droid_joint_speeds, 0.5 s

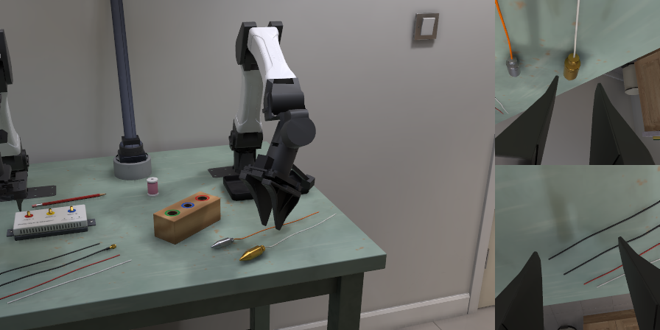R joints 0 27 73 82 88 -1, 397 -296 114, -4 3 -100, -1 100 3, 75. L joints 4 22 95 38 64 -55, 500 224 59, 34 -47 -82, 89 45 12, 36. Camera 1501 -143 590, -89 28 -36, 30 95 0

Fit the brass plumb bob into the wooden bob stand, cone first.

[0.00, 0.00, 0.00, 0.00, 0.00, 0.00, 0.00, 0.09, 0.08, 0.11, -0.27, 0.04, 0.16, 0.52]
